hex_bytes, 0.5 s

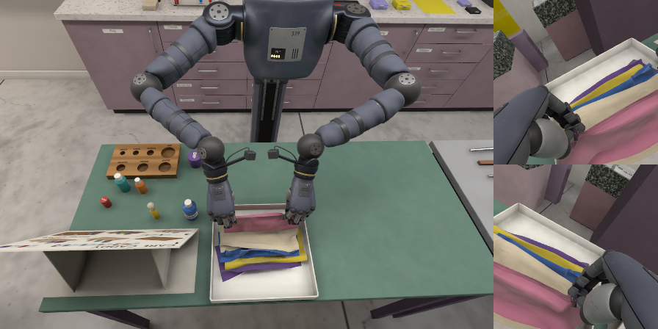R -18 726 341, 22 98 -2, 5 -3 -100, 0, tips 12 50 120, 18 57 125, 2 58 125, -12 48 120, -27 53 109. L 139 727 353, -21 98 -4, -5 3 100, 0, tips 11 -54 118, 20 -56 126, 2 -60 127, -12 -48 119, -28 -52 109. Base. Camera 826, 2 80 59, 100 -3 0

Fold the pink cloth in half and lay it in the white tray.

7C98698E9800800800FFF8008008008008008008008008008008008008008008007D27A08EB800800800FFF800800800800800800800800800800800800800800800800800800
